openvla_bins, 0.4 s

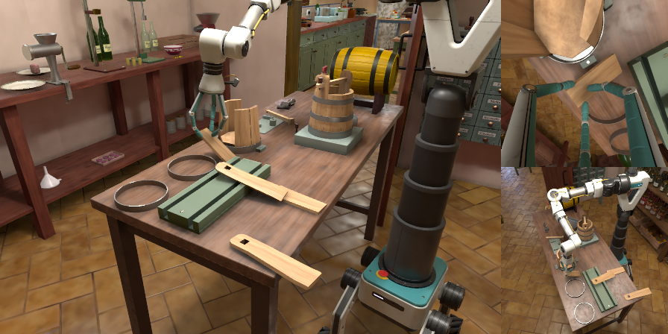R -136 -114 1187, -10 87 48, -6 47 -88, 38, tips 0 -29 199, 12 7 196, -27 18 200. Base. Camera 517, 0 -89 -45

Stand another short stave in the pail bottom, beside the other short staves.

146 118 111 162 106 174 33 128 128 128 128 128 128 128 128 128 128 128 128
